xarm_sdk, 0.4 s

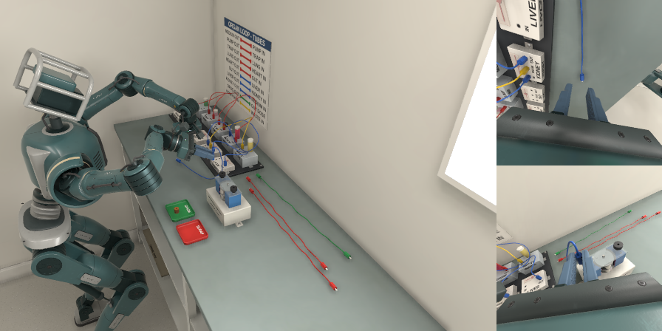R 503 -244 213, 85 -30 -43, -34 -94 0, 13. L 489 20 125, -3 36 -93, -100 -7 0, 28. Base. Camera 66 -1386 973, 38 74 -55, 89 -45 2
right.set_servo_cartesian([502.7, -243.8, 213.3, -180.0, -64.8, -19.7])
right.set_gripper_position(97)
left.set_servo_cartesian([489.4, 19.6, 125.3, 179.8, 21.1, -85.9])
left.set_gripper_position(213)
base.move(0.0, 0.0, 0.0)

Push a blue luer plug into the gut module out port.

right.set_gripper_position(4)
left.set_servo_cartesian([478.9, 55.7, 98.2, 179.9, 21.1, -76.9])
base.move(-0.1, -0.2, 0.0)
